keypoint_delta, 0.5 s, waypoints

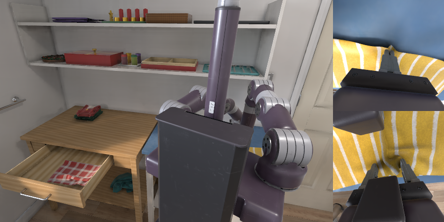R 433 716 907, 7 94 34, 98 0 -20, 66. L 451 718 1025, 3 99 12, 98 -1 -19, 2. Base. Camera 1537, 0 42 91, 100 -1 0

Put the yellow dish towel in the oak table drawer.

R495490479499501501499501501 L500500500496501502505500500
